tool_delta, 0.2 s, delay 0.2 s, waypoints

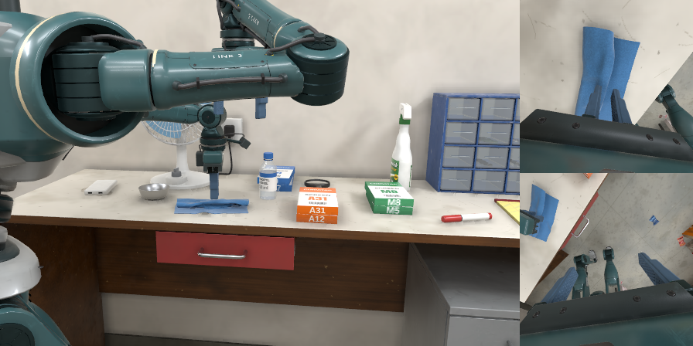R -42 75 905, 0 100 0, 72 0 -69, 110. L -120 317 1170, 0 100 3, 5 3 -100, 19. Base. Camera 469, 0 22 98, 100 -1 0

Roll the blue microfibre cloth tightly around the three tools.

R500500500 L500508499499499500481 B500500500
